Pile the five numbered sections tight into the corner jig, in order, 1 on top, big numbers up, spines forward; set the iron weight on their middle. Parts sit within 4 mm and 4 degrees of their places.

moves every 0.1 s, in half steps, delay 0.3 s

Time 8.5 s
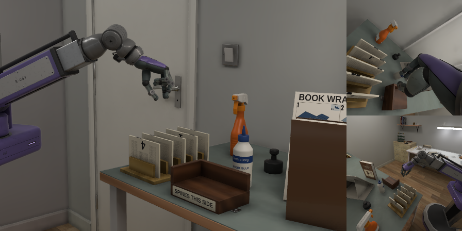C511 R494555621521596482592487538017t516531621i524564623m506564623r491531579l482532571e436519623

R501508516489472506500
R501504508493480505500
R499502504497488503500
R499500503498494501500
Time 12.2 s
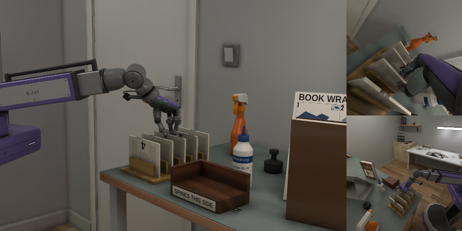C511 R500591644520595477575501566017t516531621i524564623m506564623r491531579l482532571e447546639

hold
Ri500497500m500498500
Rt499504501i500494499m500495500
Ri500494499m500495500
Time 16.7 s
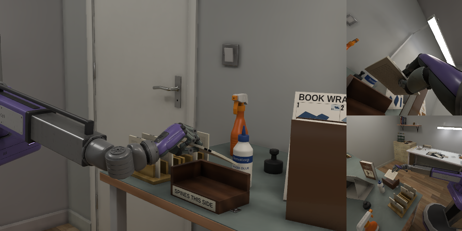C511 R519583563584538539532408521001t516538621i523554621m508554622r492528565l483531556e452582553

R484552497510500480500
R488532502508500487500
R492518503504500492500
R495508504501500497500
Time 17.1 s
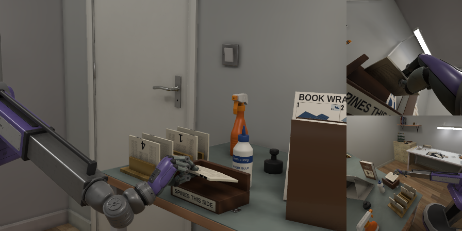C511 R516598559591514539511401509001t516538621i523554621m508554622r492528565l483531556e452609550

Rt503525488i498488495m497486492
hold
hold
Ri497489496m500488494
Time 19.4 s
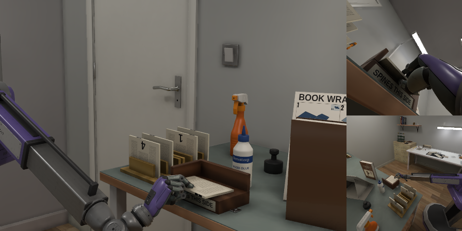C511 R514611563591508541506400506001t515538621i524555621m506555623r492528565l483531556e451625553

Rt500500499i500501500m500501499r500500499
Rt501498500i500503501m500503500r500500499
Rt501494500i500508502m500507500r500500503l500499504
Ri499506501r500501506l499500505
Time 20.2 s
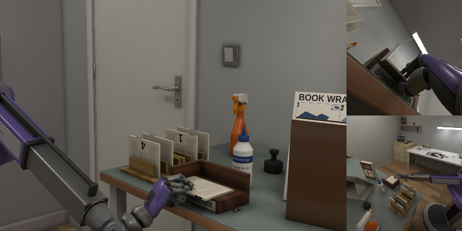C511 R514611563591508541506400506016t515531622i524563623m506562623r492529568l483531559e451625553

R473498476r500501503l500500504
R473494478r500501503l500501502
R483480487r499501503l500501502
R495470498l500501502
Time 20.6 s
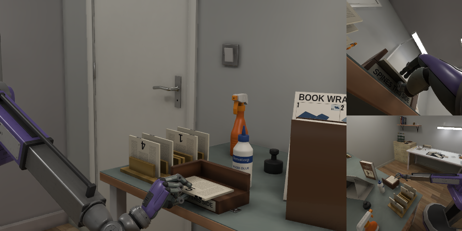C511 R512612561591508541506400506017t515531622i523563623m506563623r492530574l482531566e449626551

R513476514r500500501l500501502
R527492529
R529498530
R523500524
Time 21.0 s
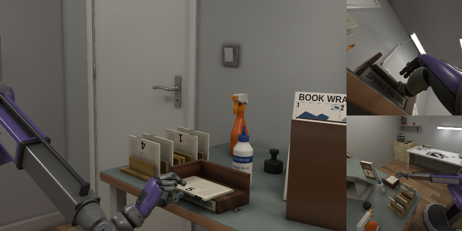C511 R508608558591508541507400506017t515532622i523563623m507563623r491531578l482531569e446623549

R512498515
R501498508
R498498505
R497498503
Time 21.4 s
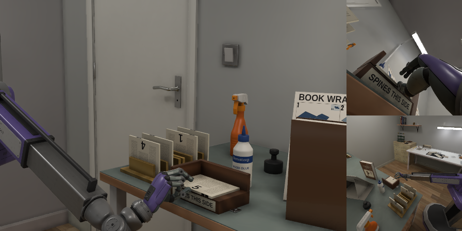C511 R514608563591508541507400506017t515532622i523563623m507563623r491531578l482532570e451622553

R497498503
hold
hold
hold
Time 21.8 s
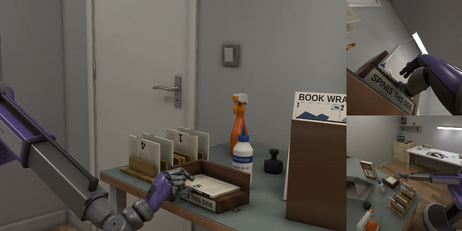C511 R514608564591508541507400506017t515532622i523563623m507563623r492531578l482532570e451622554

R488500489
R475498483499500503500t500500501
R469492490493498511500
R468482505488498521500
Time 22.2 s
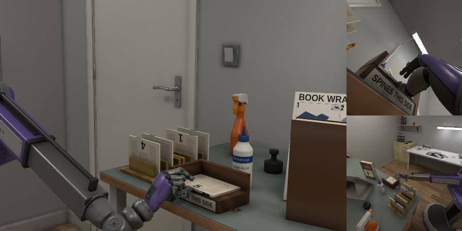C511 R514608564591508541506400506017t515532622i523563623m507563623r492531578l482532570e451622555

R464472519485498531500
R462468532483496536500t500500499
R462462543481496536500
R465460550480496534500
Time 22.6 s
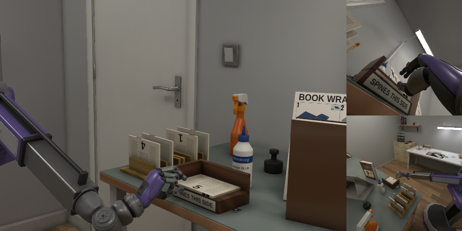C511 R508606563589520541517402511017t515532623i523563623m507563623r492531578l482532570e445617552

R463458559480496534500
R463458566480496534500
R464456574480496534500
R467458577480496534500
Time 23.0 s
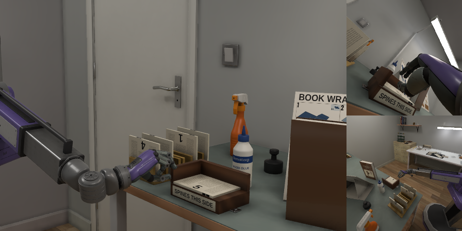C511 R500600572579548539541412525017t515532622i523563623m507563623r492531578l482532570e435597559

R468460579478494533500
R471462580478494533500
R473466581477494531500
R474472579477494531500
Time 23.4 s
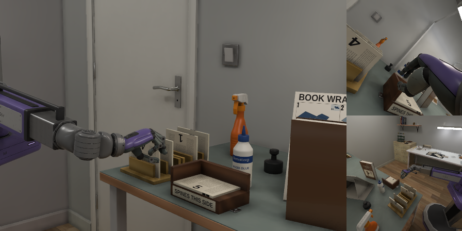C511 R492592587563571531560430538017t515532622i523563623m507563623r492531578l482532570e428576573

R476476576477492531500
R477478576474492530500
R482482570474492530500
R485486567474492530500
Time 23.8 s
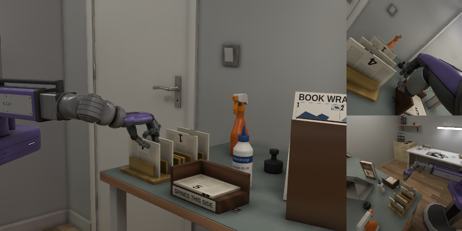C511 R486587604543588519572454552017t515532622i523563623m507563623r492531578l482532570e426558590

R489492559476492527500
R488494551478492522500
R492496537483494519500
R494498525487496513500
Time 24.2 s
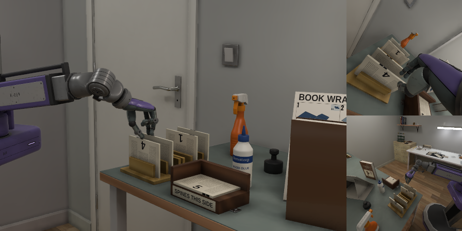C511 R481584618522598503576481562017t515532622i523563623m507563623r492531578l482532570e429546606

R496498514494498506500
R497498510498498505500
R497498503499500503500
hold
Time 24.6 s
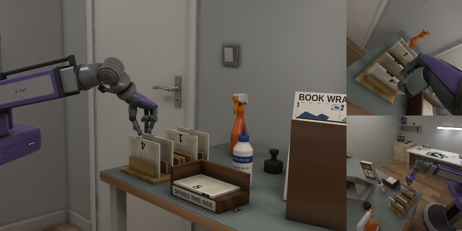C511 R480584625510599492575498566017t515532622i523563623m507563623r492531578l482532570e433540616

hold
hold
hold
hold
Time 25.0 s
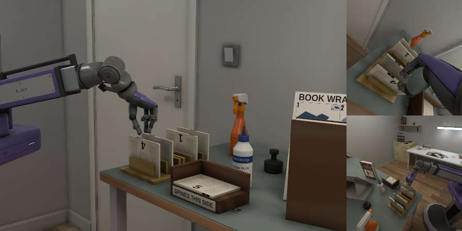C511 R479584626509599491575499566017t515532622i523563623m507563623r492531578l482532570e434539618

hold
R499500498
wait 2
R497498499
hold
R497502499
R497522499
R497542499499500503500
R498544501
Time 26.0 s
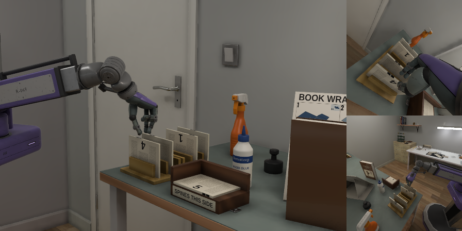C511 R479584626509599491575499566017t515532622i523563623m507563623r492531578l482532570e434540618

R498534501
R497522499
R497510499
hold
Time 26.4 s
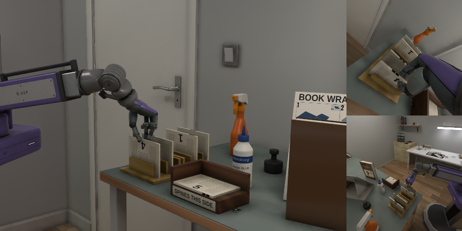C511 R479591626507599491575501566017t515532622i523563623m507563623r492531578l482532570e434545618

R498500501
Rt500501500m500499500
Rt500504500i500497499m500495500
R499498498
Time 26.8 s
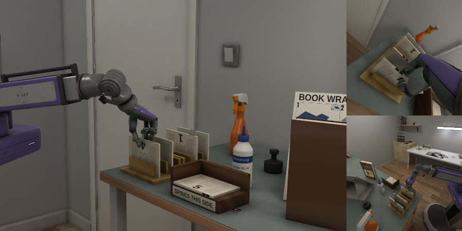C511 R479594626507599491575501566017t515532622i523563623m507563623r492531578l482532570e434548618

Rt500504500i500498500m500495500
Rt500503500i500501501m500495500
Rt500503500i500500501m500495500
Rt500504500i500498500m500495500
Rt500499500i500496499m499500500
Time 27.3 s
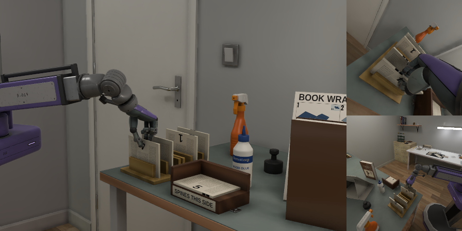C511 R479594626507599491575501566009t515535622i523561622m507558623r492531578l482532570e434548618

Ri500496499
hold
Ri500501500
hold
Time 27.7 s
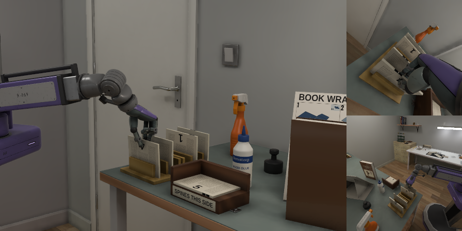C511 R479594626507599491575501566006t515536622i523559622m507555624r492531578l482532570e434548618

hold
Ri500501501
hold
Rt501510497m500494498r500500498l501500500
Rt502520492i499495498m500489495r500499496l501500497
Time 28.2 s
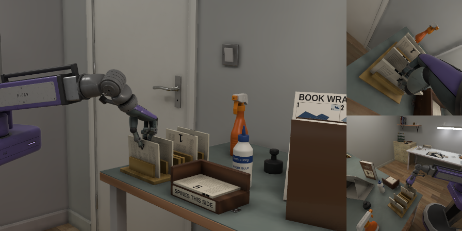C511 R479594626507599491575501566007t515535622i523559622m506556623r492531578l482532570e434548618

Rt503527487i498490497m499485492r500499496l502499496
R497496499t503524488m498484491r500499496l502499496
R497480499t503523489m497483491r500499496l502500496
R497460499r500499496l501499496
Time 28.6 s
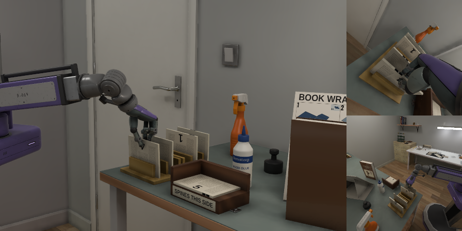C511 R479594626507599491575501566003t515539621i523558622m507556623r492531577l482532569e434548618

R498430501r500499496l501499496
R498414501r500499496l501499496
R497438499r500499496
Rr500499496l500500498
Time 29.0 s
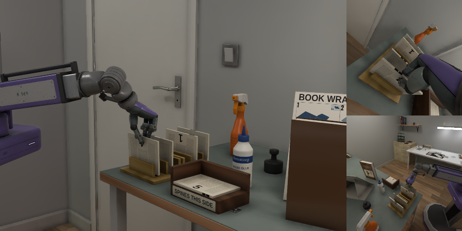C511 R479590626508599491575501566001t516540621i523556621m509555623r492530572l483531563e434545618

Rr500499496
hold
R499496498t500522488r500500497l500501499
R499476498
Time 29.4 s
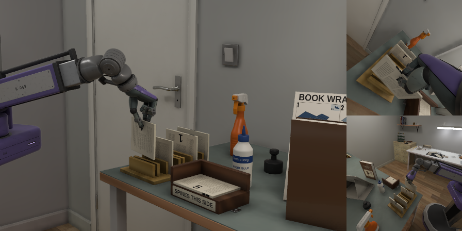C511 R479578626507599491575501566001t517540621i523557622m509554623r492528568l484530559e435535618

R497454499
R498446494507508502500
R498450488513516506500t500522489r500501498
R500456481518524511500
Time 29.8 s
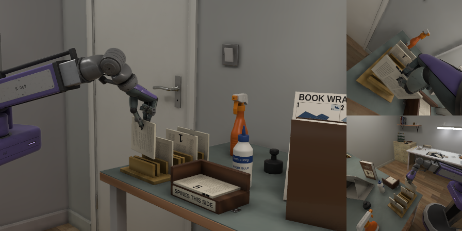C511 R479577626507599491575501566001t517540621i523557622m509554623r492528565l483531557e435533618

R503460478523530511500
R504466475523532511500
R505470473523532511500
R510476473523530511500
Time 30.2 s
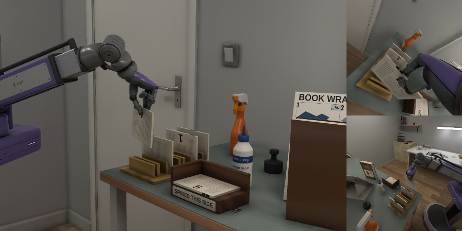C511 R479566624503600498582499558001t517540621i523557622m509554623r492529564l483531557e436525615

R511480471523532511500
R512482468521532512500
R514486468520532510500t499522490i499493498m496483491
R516488467520532510500
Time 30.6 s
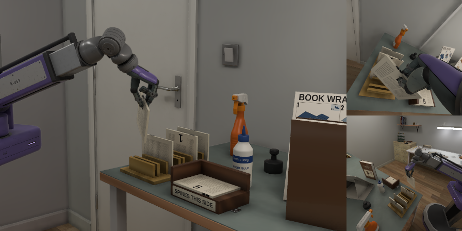C511 R481560619496599515593498537001t517540621i523557622m509554623r492529564l483531557e437521608

R518490466520532510500
R519494464521532512500
R520496461521532512500
R520496461520532510500
